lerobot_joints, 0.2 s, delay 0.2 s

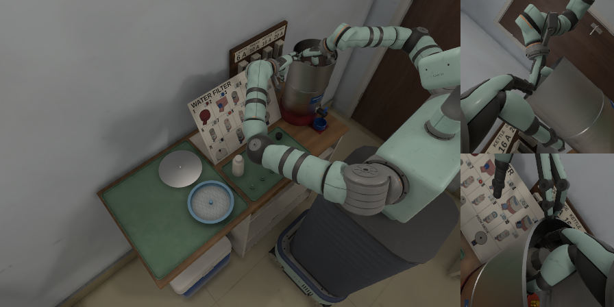R joints 67 62 -53 110 85 -86 74, 521 -175 1089, 0 0 -100, 97 25 0, 58, tips 12 4 104, 18 75 105, 3 74 105. L joints 68 25 -44 70 130 -60 -38, 534 -85 1126, 3 -58 -82, -3 82 -58, 81, tips 13 11 103, 18 -91 104, 3 -92 105. Torso joints 324. Base. Camera 31 680 1870, 41 -37 -83, -67 -75 0
{"right_j1.pos": 67.2, "right_j2.pos": 61.6, "right_j3.pos": -53.2, "right_j4.pos": 110.0, "right_j5.pos": 85.2, "right_j6.pos": -86.0, "right_j7.pos": 73.8, "right_grip.pos": 72, "right_thumb_x.pos": 12.2, "right_thumb_y.pos": 3.6, "right_thumb_z.pos": 104.4, "right_index_x.pos": 18.2, "right_index_y.pos": 74.6, "right_index_z.pos": 105.1, "right_middle_x.pos": 2.9, "right_middle_y.pos": 73.9, "right_middle_z.pos": 105.3, "left_j1.pos": 68.5, "left_j2.pos": 25.3, "left_j3.pos": -43.8, "left_j4.pos": 70.5, "left_j5.pos": 130.0, "left_j6.pos": -59.6, "left_j7.pos": -38.1, "left_grip.pos": 100, "left_thumb_x.pos": 12.9, "left_thumb_y.pos": 11.2, "left_thumb_z.pos": 102.9, "left_index_x.pos": 17.6, "left_index_y.pos": -90.6, "left_index_z.pos": 103.6, "left_middle_x.pos": 3.5, "left_middle_y.pos": -92.0, "left_middle_z.pos": 104.8, "t1.pos": 323.7, "forward.pos": 0.0, "left.pos": 0.0, "turn_left.pos": 0.0}

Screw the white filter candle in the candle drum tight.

{"right_j1.pos": 67.4, "right_j2.pos": 61.4, "right_j3.pos": -53.3, "right_j4.pos": 109.7, "right_j5.pos": 85.3, "right_j6.pos": -86.1, "right_j7.pos": 73.7, "right_grip.pos": 72, "right_thumb_x.pos": 12.3, "right_thumb_y.pos": 3.7, "right_thumb_z.pos": 104.5, "right_index_x.pos": 18.2, "right_index_y.pos": 74.0, "right_index_z.pos": 105.1, "right_middle_x.pos": 2.9, "right_middle_y.pos": 74.2, "right_middle_z.pos": 105.3, "left_j1.pos": 68.6, "left_j2.pos": 25.3, "left_j3.pos": -44.0, "left_j4.pos": 70.3, "left_j5.pos": 129.9, "left_j6.pos": -59.8, "left_j7.pos": -37.9, "left_grip.pos": 92, "left_thumb_x.pos": 13.0, "left_thumb_y.pos": 11.1, "left_thumb_z.pos": 103.0, "left_index_x.pos": 18.6, "left_index_y.pos": -86.9, "left_index_z.pos": 104.6, "left_middle_x.pos": 3.4, "left_middle_y.pos": -85.8, "left_middle_z.pos": 105.9, "t1.pos": 323.6, "forward.pos": 0.0, "left.pos": -0.2, "turn_left.pos": 0.0}
